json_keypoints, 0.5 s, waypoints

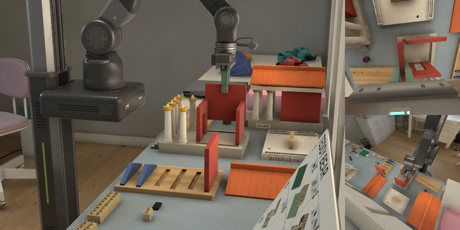R 493 -12 180, 0 0 -100, 0 -100 0, 12. Base. Camera 757 -1552 521, -27 93 -27, 96 27 -1
{"arm": {"points": [493.9, -12.5, 300.3, 493.5, 3.3, 180.3, 493.5, -28.3, 180.3]}, "base": [0.0, 0.0, 0.000]}

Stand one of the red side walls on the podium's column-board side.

{"arm": {"points": [493.1, -12.7, 270.5, 493.1, -2.6, 150.5, 493.1, -23.0, 150.5]}, "base": [-0.1, 0.0, 0.000]}
